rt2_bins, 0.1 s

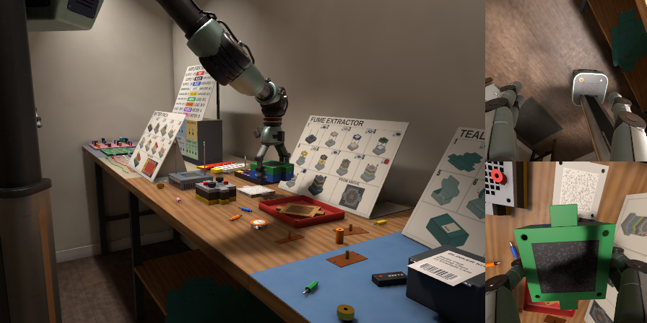R 407 -547 100, 0 0 -100, 77 -63 0, 94, tips 0 -57 146, 12 54 147, -12 54 147. L 367 308 252, 0 0 -100, 0 -100 0, 126, tips 0 75 145, 12 -74 147, -12 -74 147. Base. Camera -796 -615 350, 97 13 -18, 14 -99 0

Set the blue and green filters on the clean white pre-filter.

0 141 136 130 128 128 119 95 128 128 128 128 128 128 128 128 128 128 128 128 128 128 128 0 128 128 128 128 128 128 128 128 128 128 128 128
